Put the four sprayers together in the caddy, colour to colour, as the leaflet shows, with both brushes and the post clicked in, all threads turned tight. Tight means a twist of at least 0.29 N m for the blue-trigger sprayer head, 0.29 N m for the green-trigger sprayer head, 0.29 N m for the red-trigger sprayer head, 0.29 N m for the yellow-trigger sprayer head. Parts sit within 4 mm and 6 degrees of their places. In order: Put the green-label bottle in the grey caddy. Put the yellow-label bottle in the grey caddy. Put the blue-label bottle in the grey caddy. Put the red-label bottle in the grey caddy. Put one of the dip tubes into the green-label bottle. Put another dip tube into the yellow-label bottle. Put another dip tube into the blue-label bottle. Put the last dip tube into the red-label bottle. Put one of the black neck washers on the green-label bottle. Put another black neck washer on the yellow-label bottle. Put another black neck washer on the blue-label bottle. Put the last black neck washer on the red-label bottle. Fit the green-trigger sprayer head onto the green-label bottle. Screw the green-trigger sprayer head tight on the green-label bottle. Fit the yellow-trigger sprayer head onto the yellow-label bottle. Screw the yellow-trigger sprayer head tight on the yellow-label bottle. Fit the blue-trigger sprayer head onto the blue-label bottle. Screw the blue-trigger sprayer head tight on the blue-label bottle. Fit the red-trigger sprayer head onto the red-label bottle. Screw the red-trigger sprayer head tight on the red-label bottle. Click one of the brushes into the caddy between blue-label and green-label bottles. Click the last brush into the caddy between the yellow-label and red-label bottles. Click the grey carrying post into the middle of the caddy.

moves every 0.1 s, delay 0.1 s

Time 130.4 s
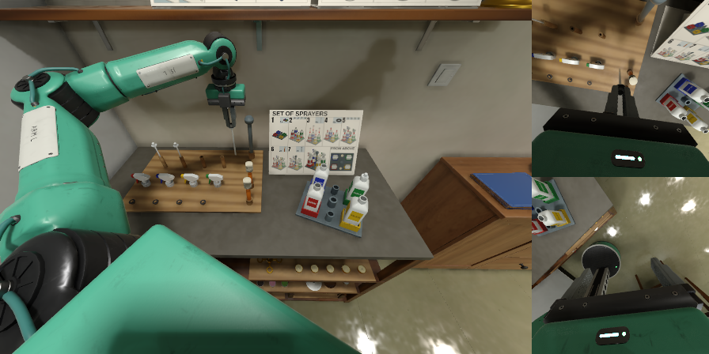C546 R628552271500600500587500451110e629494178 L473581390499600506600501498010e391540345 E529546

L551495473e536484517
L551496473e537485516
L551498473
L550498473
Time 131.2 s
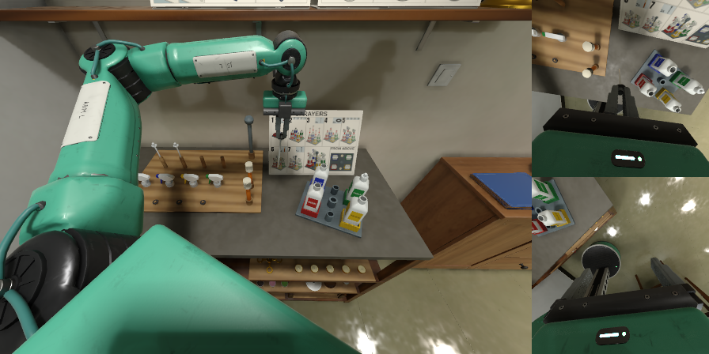C546 R628552271500600500587500451110e629494178 L515578368500600506600500498010e423530357 E529546

L550498473
L550498473
L549499474
L549500474
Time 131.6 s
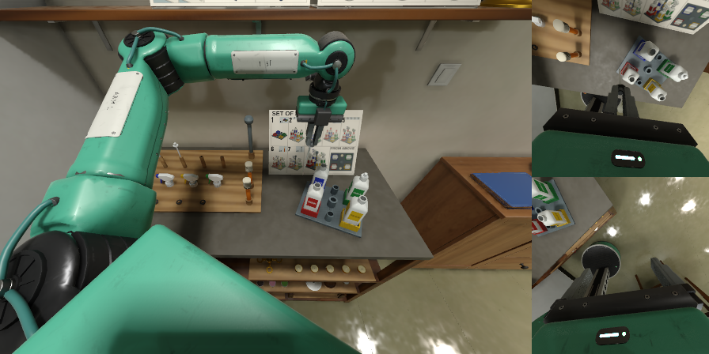C546 R627552271500600500587500451110e629494178 L536577357500600506600500498010e444525359 E529546

L548501474e552494494
L546501475
L543500477
L538500480
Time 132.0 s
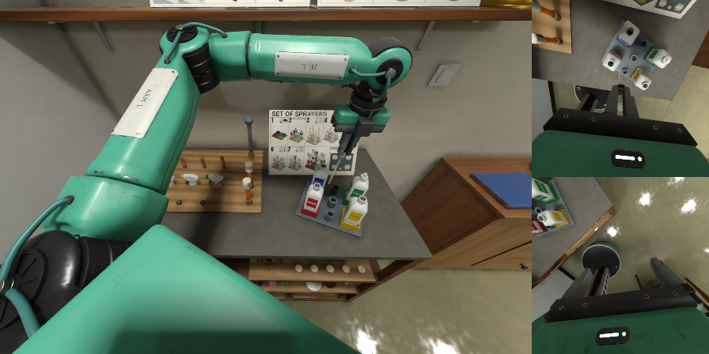C546 R627553271500600500587500451110e629494178 L557578347500600506600500498010e465523356 E529546

L534500482
L529500484
L525500485
L521500488
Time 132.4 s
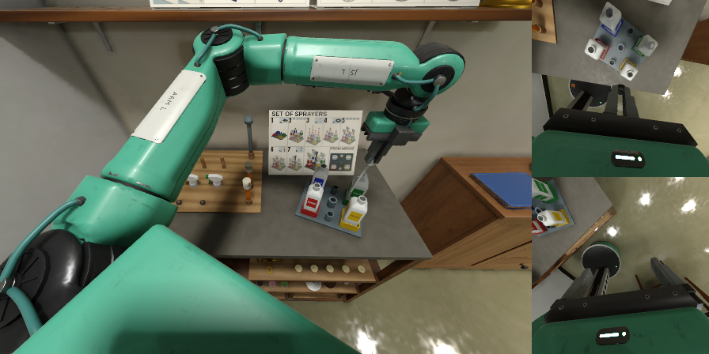C546 R627553271500600500587500451110e629494178 L572579339500600506600500498010e480524352 E529546

L516500490
L509499495
L503499498
hold
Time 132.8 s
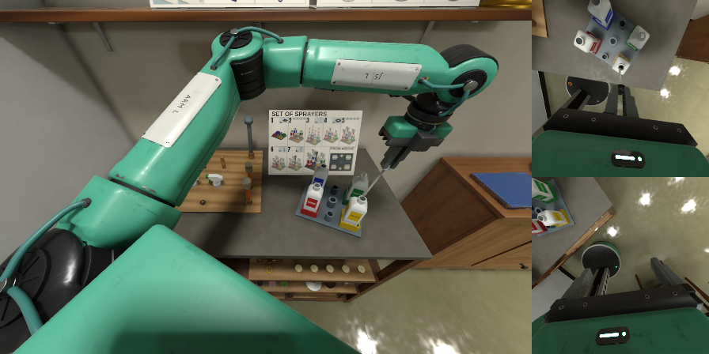C546 R627553271500600500587500451110e628494178 L579579336500600506600500498010e488524349 E529546

hold
L498499499
hold
hold
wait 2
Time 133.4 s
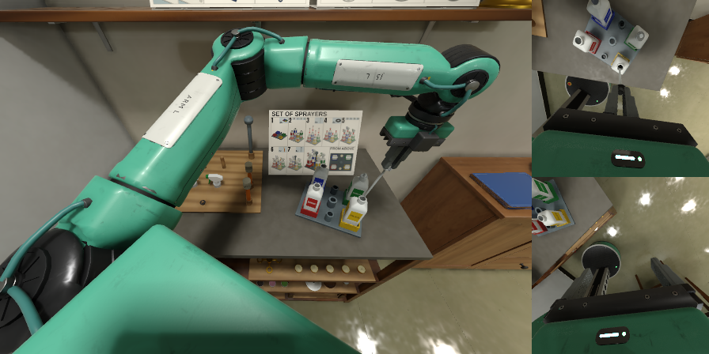C546 R627553271500600500587500451110e629494178 L580579336500600506600500498010e488524349 E529546

hold
hold
L497499500
L496500500
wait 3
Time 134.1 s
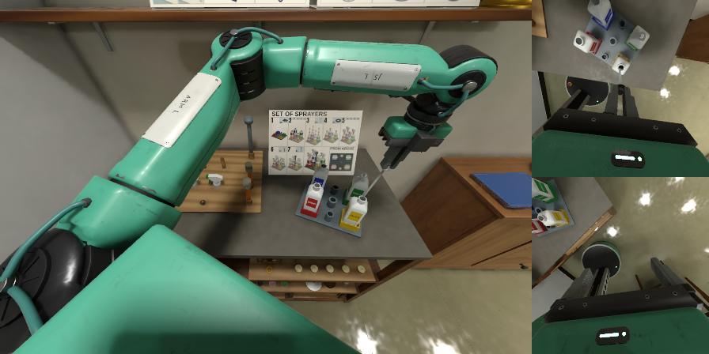C546 R627553271500600500587500451110e629494178 L579579336500600506600500498010e487524349 E529546

L500509502
L501520504499500500500
L500532506496500500500e502518505
L498540507495500500500
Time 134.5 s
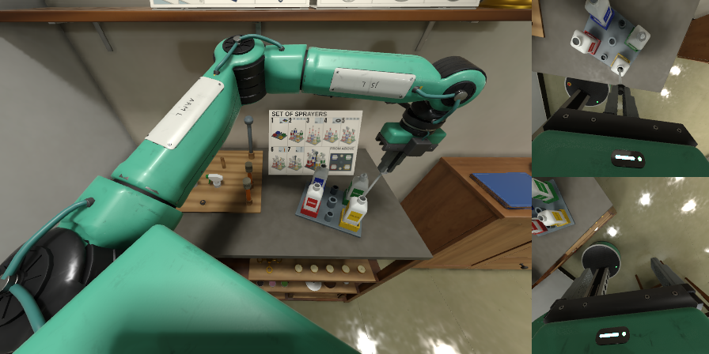C546 R627553271500600500587500451110e629494178 L580585337500600505600500498010e488527350 E529546

L497547505496500500500
L497549502
L498546500
L499538499
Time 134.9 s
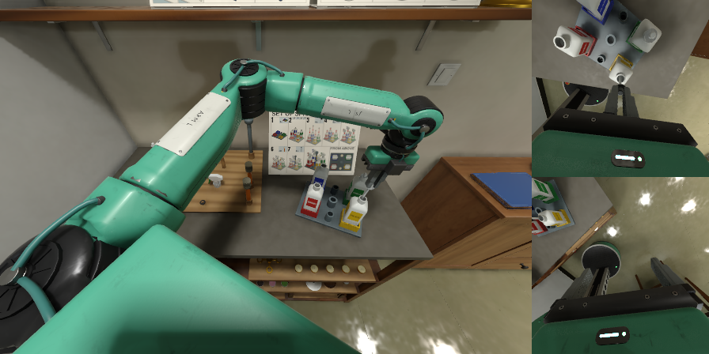C546 R627552271500600500587500451110e629494178 L579604339500600500600500498010e488537353 E529546

L499527499
L498519500
L498509500
hold
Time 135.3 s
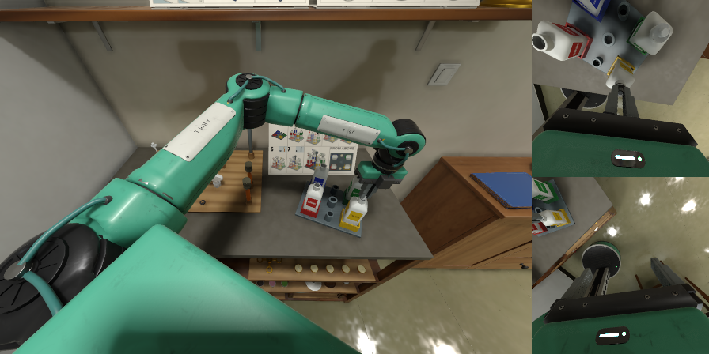C546 R627552271500600500587500451110e628494178 L579615339500600500600500498010e489544354 E529546

hold
L499499499500500500520
hold
hold
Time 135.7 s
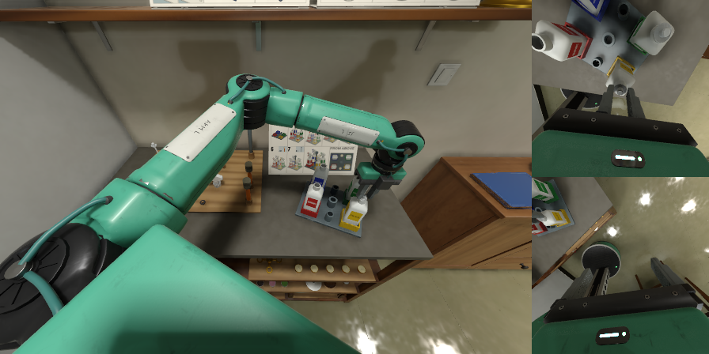C546 R627552271500600500587500451110e629494178 L579616338500600500600500498030e489544354 E529546

hold
L498498500
hold
hold
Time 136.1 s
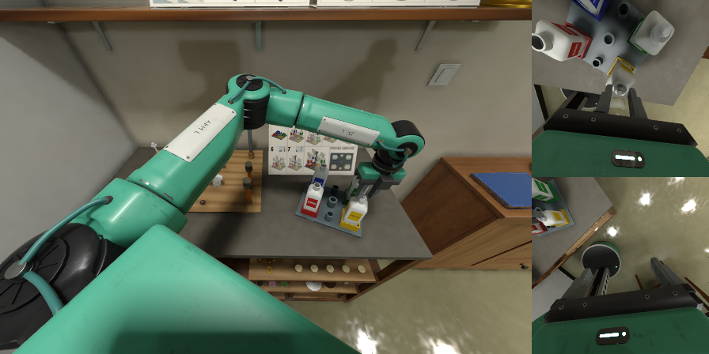C546 R627552271500600500587500451110e629494178 L579616339500600500600500498030e489544354 E529546

hold
hold
L498490499
L495481501
L480477508
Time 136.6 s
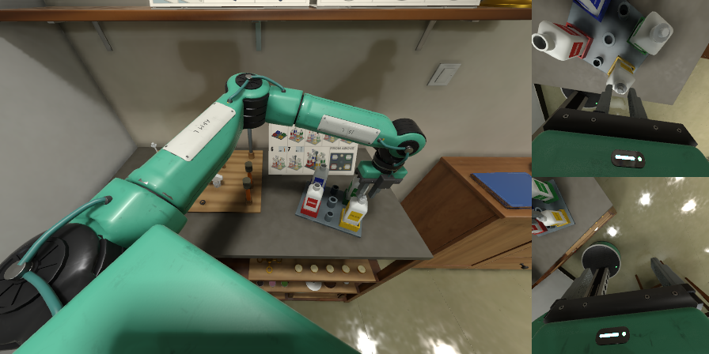C546 R627552271500600500587500451110e628494178 L579613338500600500600500498030e489543354 E529546

L462481515500499500500
L450489521500498499500e452490515
L445496522500497500500
L445499523
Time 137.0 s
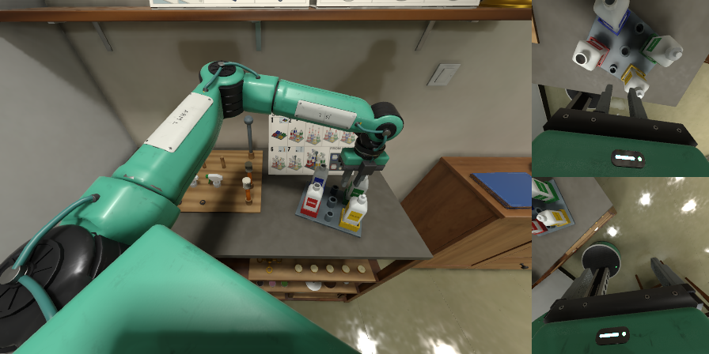C546 R627552271500600500587500451110e629494178 L564607345501600500600499500030e475539358 E529546

L446499522500498500500
L445499523500498500500
L445499522500497501500
L444499523e447499499
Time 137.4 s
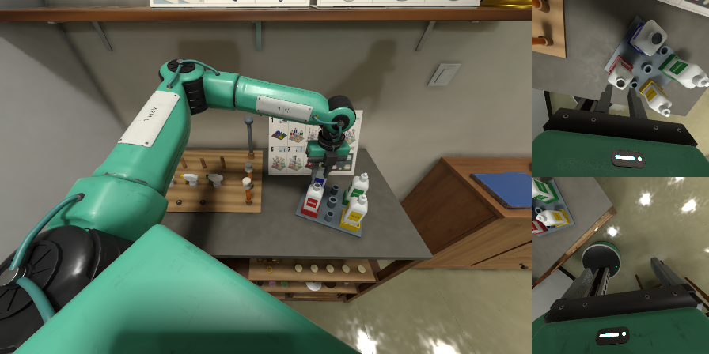C546 R627552271500600500587501451110e629494178 L541607355501600500600499503030e452539362 E529546

L445499523500498500500
L445498523500498500500
L445499522500497501500
L445499522
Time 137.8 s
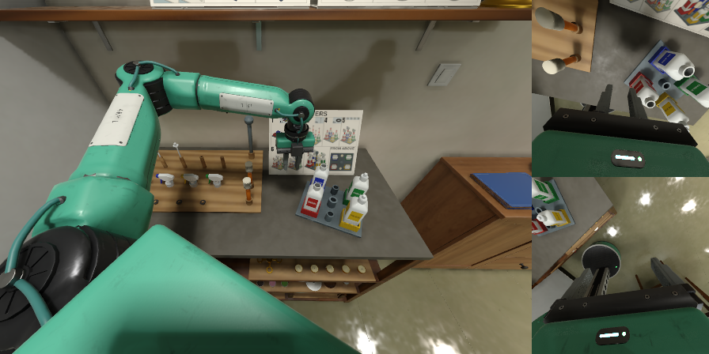C546 R627552271500600500587500451110e629494178 L519607365501600500600499507030e430539361 E529546

L445499522500498500500e453505486
L445499523500498500500e455505484
L446499522500498500500e456506482
L446499522500497501500e461508482
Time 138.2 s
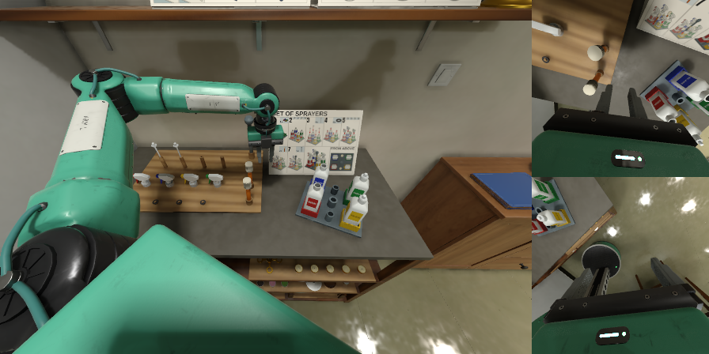C546 R628552271500600500587500451110e629494178 L497607374501600500600499510030e409542355 E529546

L446499522500497501500e464507481
L446498523500498500500
L446498522500498500500
L446499522500498500500
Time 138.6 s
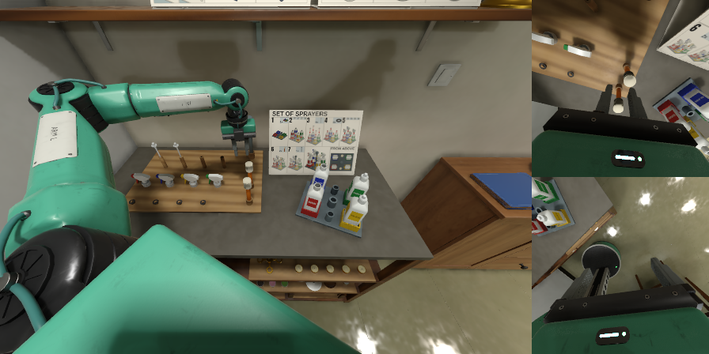C546 R628552271500600500587500451110e629494178 L475607384501600500599499513030e392545347 E529546

L446499522500498500500
L446499522500498501500
L446498522500497501500
L447499522
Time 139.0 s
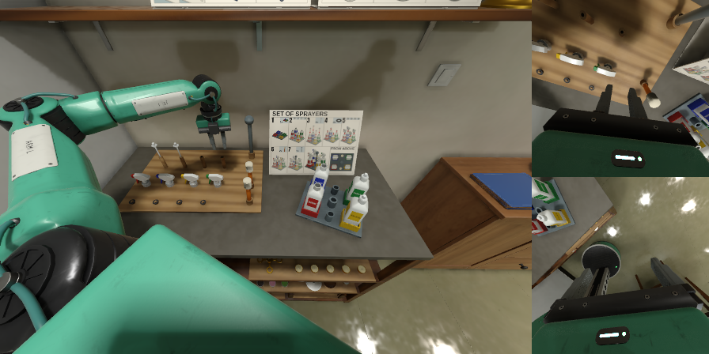C546 R628552271500600500587500451110e629494178 L452607394500600500599500516030e380550338 E529546

L446499522500498500500e485502484
L446499522500497500500
L447497522501497500500
L447498522501498501500
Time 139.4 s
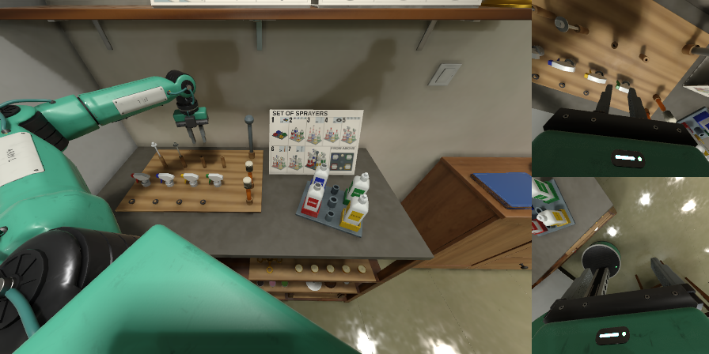C546 R628552271500600500587500451110e629494178 L430606404501600499598499520030e373551331 E529546

L448499521500498501500
L450499521500498500500
L454500519501498500500
L460504516501498501500
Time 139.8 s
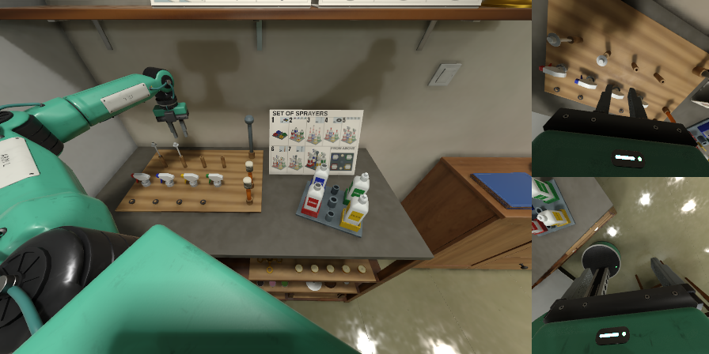C546 R628552271500600500587500451110e629494178 L408606413501600499597499522030e371553328 E529546

L468509513
L482513507
L494514502
L500509499
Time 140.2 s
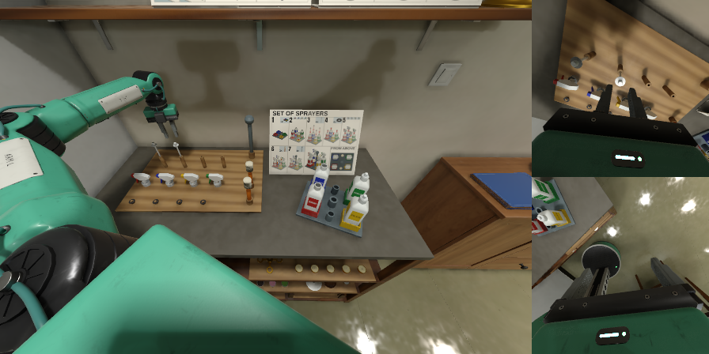C546 R628552271500600500587500451110e630494178 L397611418500600500597500524030e371554329 E529546

hold
hold
hold
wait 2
L502499498
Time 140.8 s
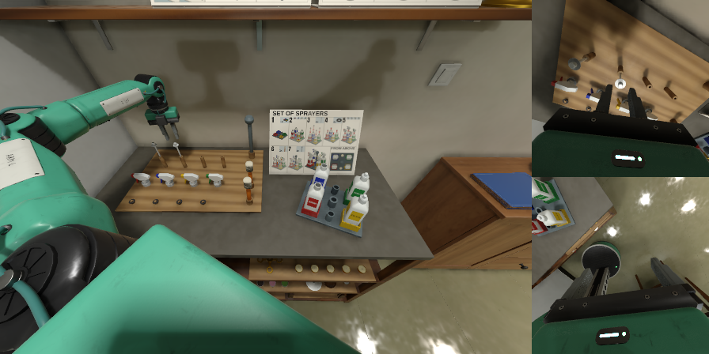C546 R628552271500600500587500451110e629494178 L397613418500600500597500524030e371554329 E529546

L503498498
L502498498
hold
hold
L500507498
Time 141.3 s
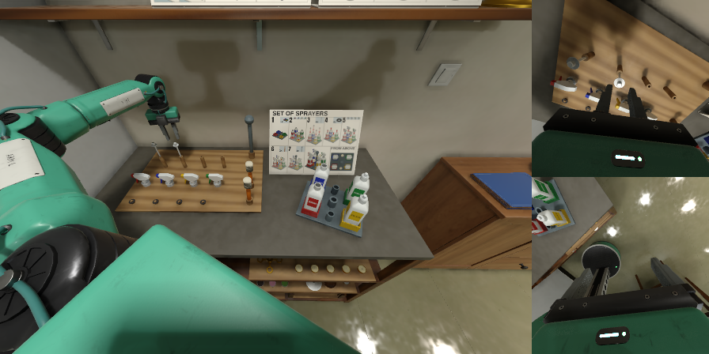C546 R628552271500600500587500451110e629494178 L398612418500600500597500524030e371554329 E529546

L499516498
L499517498
L500513499
L501506499
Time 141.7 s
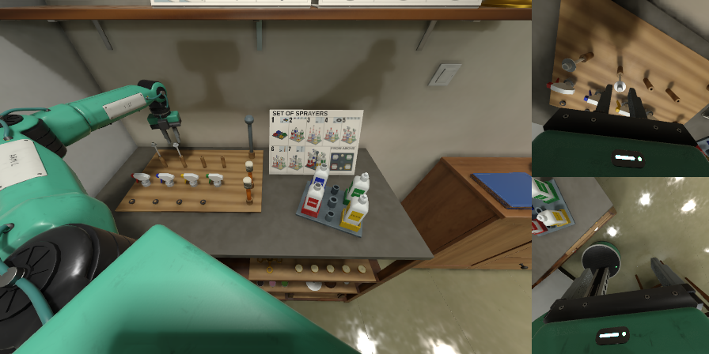C546 R628552271500600500587500451110e629494178 L397618417500600500597500524030e371555329 E529546

hold
L500499498
L500499498500500500471
hold
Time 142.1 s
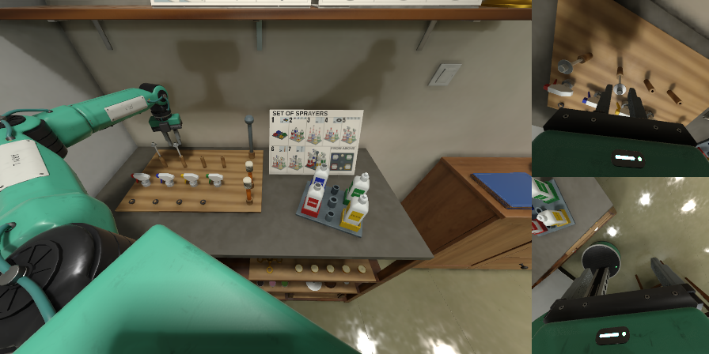C546 R628552271500600500587500451110e629494178 L397620417500600500597500524030e371555329 E529546

hold
hold
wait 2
L501484499e502494501
L500469499
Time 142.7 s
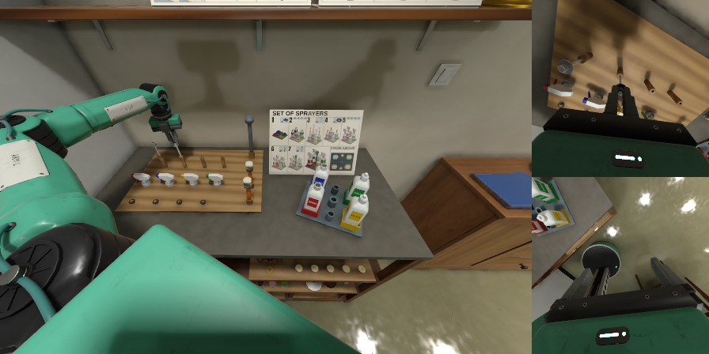C546 R628552271500600500587500451110e629494178 L397620417500600500597500524010e371555329 E529546

L501455498
L503451497
L517456494
L533465491500501500500
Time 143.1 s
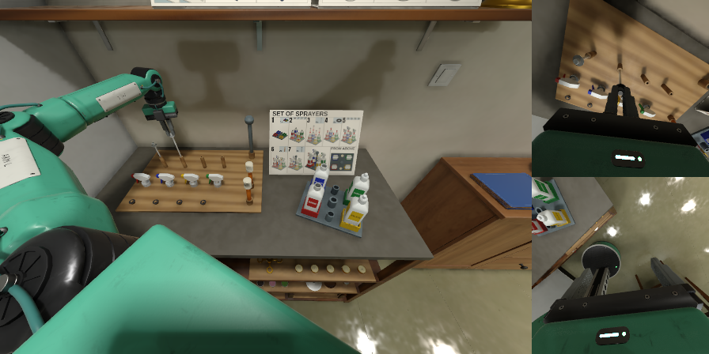C546 R628552271500600500587500451110e630494178 L398605417500600500597500524010e371553328 E529546

L546478488500502500500
L552487486500503500500
L554493484499503500500e511491511
L554493485500503500500
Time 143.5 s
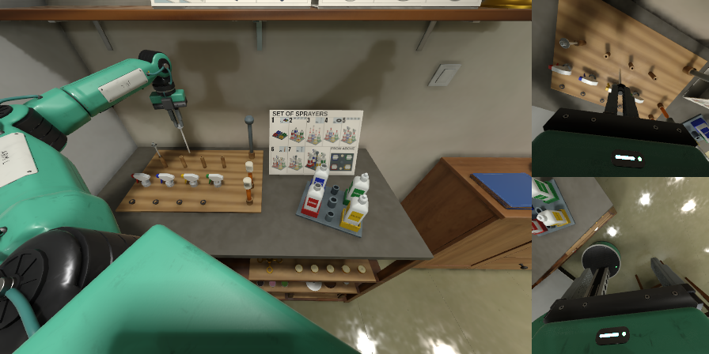C546 R628552271500600500587500451110e630494178 L415594413500600501598500521010e373551331 E529546

L554492486500502500500
L554493485500502499500
L554493485500503499500
L554493485500503500500
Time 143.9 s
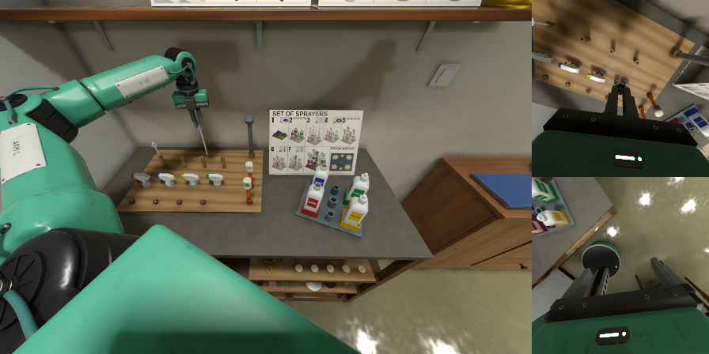C546 R628552271500600500587500451110e629494178 L437592408500600500598500518010e379547336 E529546

L554493485500503500500e525487519
L553493486e527486519
L554493486500503499500e529487519
L554493485
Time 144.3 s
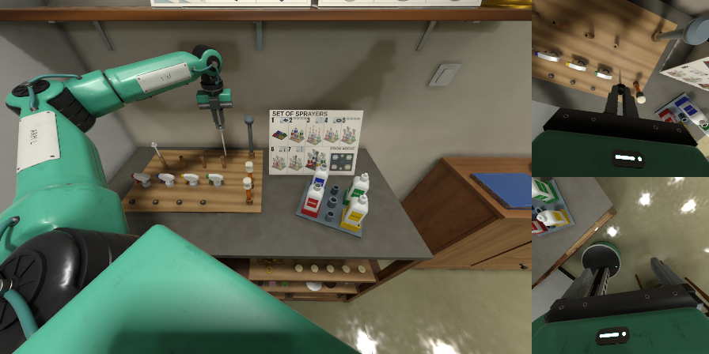C546 R628552271500600500587500451110e629494178 L460590402500600500599500514010e388543343 E529546

L554493485500503500500
L554493485500503500500
L555493486500503500500
L555492486500502499500e541488516
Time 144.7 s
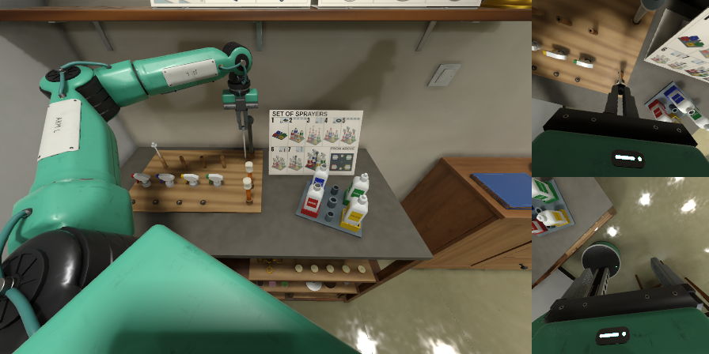C546 R628552271500600500587500451110e629494178 L482587396499600500599501510010e402538351 E529546

L554493485500502499500e542487514
L553493485500503500500e543489512
L553493485500503500500e545491511
L553493486
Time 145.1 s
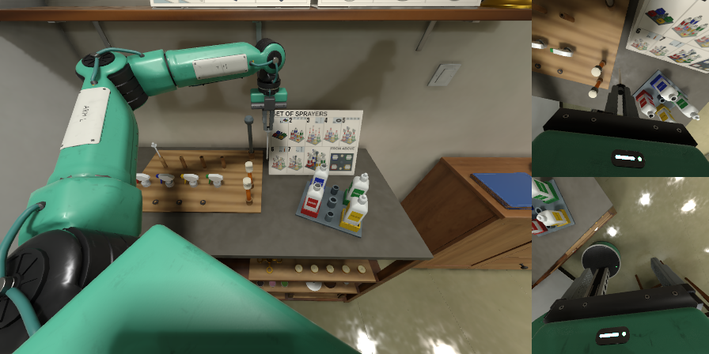C546 R627552271500600500587500451110e629494178 L505584391500600500600500507010e419533357 E529546

L552493486500502499500
L551494486500503499500
L549494487501503499500
L545494488501502500500
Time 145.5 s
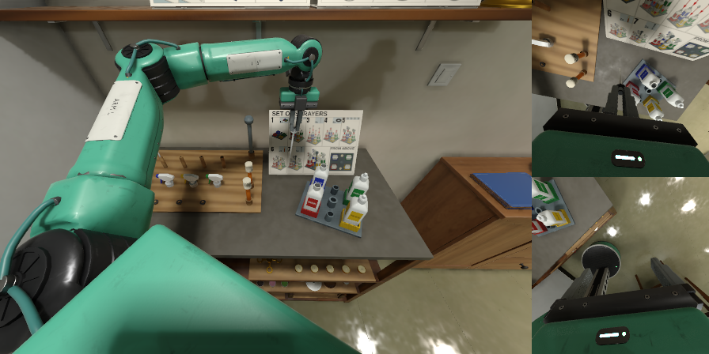C546 R627552271500600500587500451110e629494178 L527582385500600499600500503010e438531360 E529546

L540494489500502500500e541494498
L536495490500502499500
L532495491
L528496492500501500500
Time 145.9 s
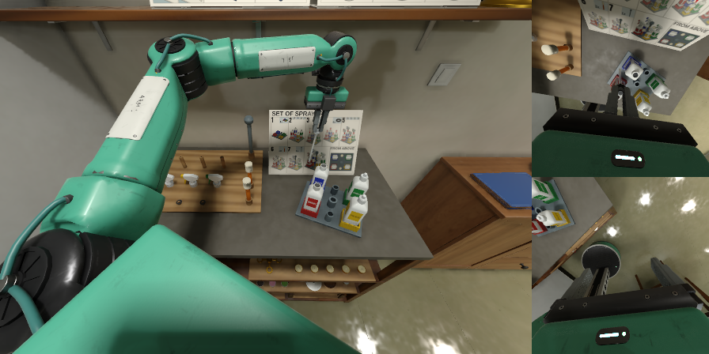C546 R627552271500600500587500451110e629494178 L545580381500600500600500500010e454528359 E529546

L522496493500502500500
L517497494
L509498497
L503499499
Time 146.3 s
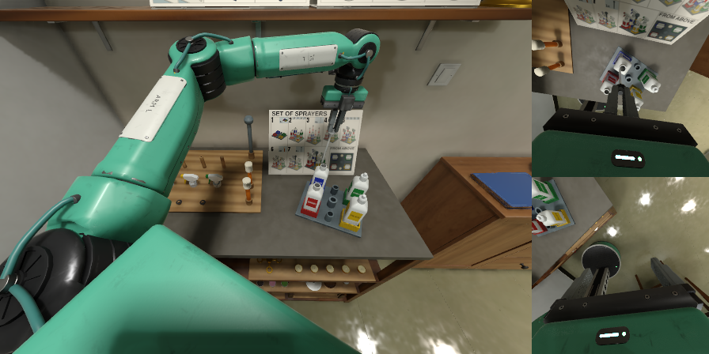C546 R627552271500600500587500451110e629494178 L555579378500600500600500498010e464528358 E529546

hold
hold
hold
hold
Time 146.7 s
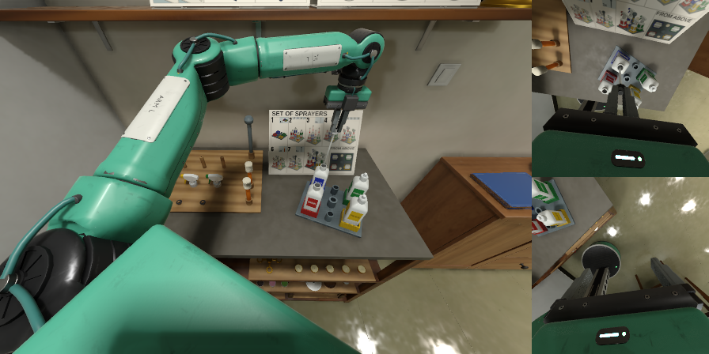C546 R627552271500600500587500451110e629494177 L557579378500600500600500498010e466528358 E529546

hold
L498499499
hold
L496499499
L496500500
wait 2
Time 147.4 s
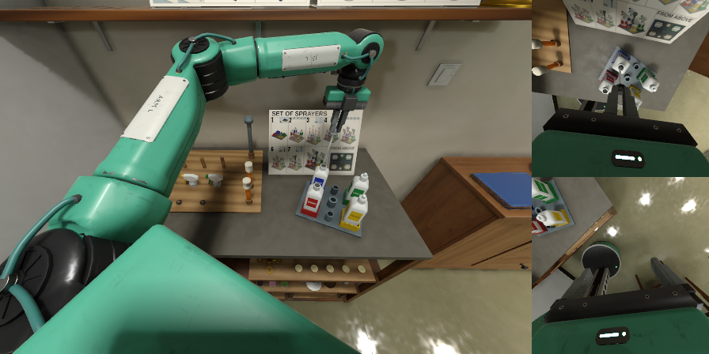C546 R627552271500600500587500451110e629494177 L556579378500600500600500498010e465528358 E529546

L498499499
hold
L499505500
L501515500
L501528500
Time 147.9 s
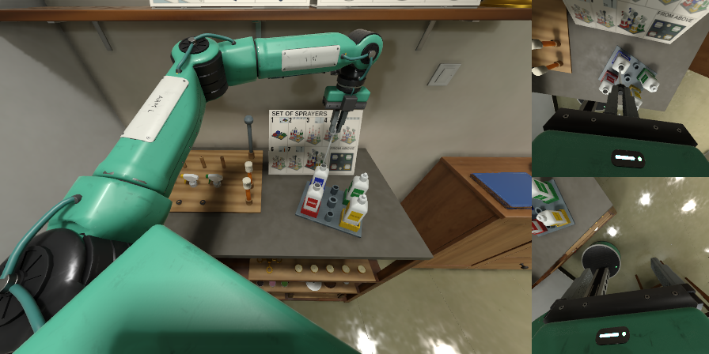C546 R627552271500600500587500451110e629494178 L556579378500600500600500498010e465529358 E529546

L500539500
L498545501e501520505
L498549501
L498546500
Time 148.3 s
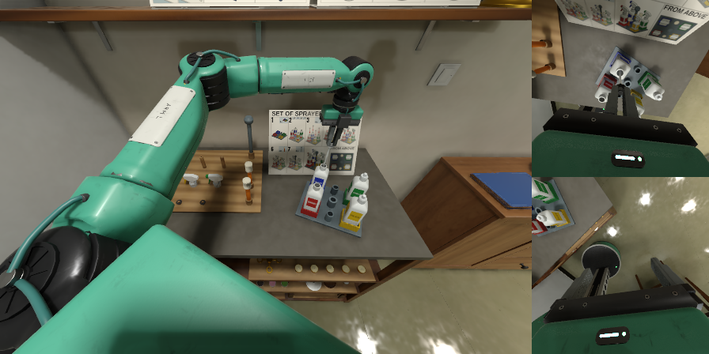C546 R627552271500600500587500451110e629494177 L557595378500600500600500498010e466535360 E529546

L498541499
L498531500
L498523500
L498513499
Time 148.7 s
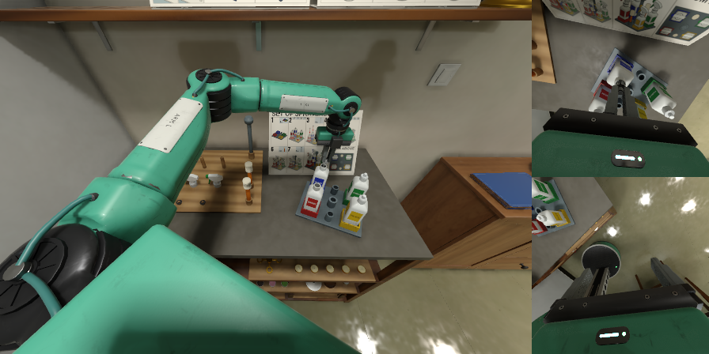C546 R627552271500600500587500451110e629494177 L556612378500600500600500498010e466544361 E529546

hold
hold
hold
hold
L499499500
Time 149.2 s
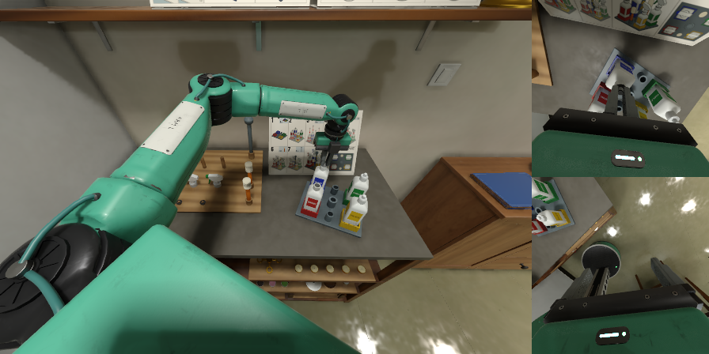C546 R627552271500600500587500451110e629494177 L556616378500600500600500498010e466546362 E529546

hold
L499499500
hold
hold
L499499500500500500520
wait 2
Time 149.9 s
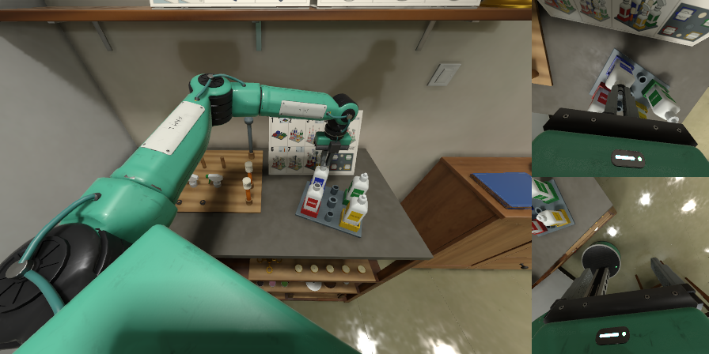C546 R627552271500600500587500451110e629494177 L557616378500600500600500498020e466546361 E529546

L498499499
hold
hold
L499497499
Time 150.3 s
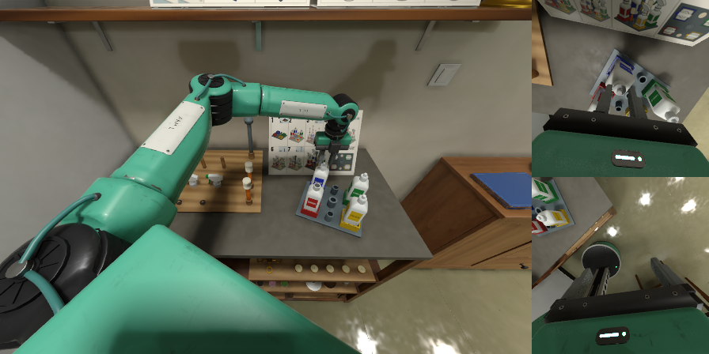C546 R627552271500600500587500451110e629494177 L556616378500600500600500498030e466546361 E529546

L499489499
L495481500
L478479504500499499500
L458482508500498500500e462488503
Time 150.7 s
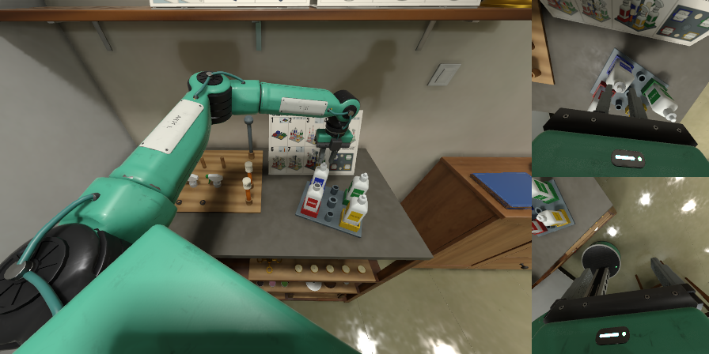C546 R627552271500600500587500451110e629494177 L556612378500600500600500498030e465544361 E529546

L445489511500498500500
L441495512500498500500
L440499512500497500500
L442499512
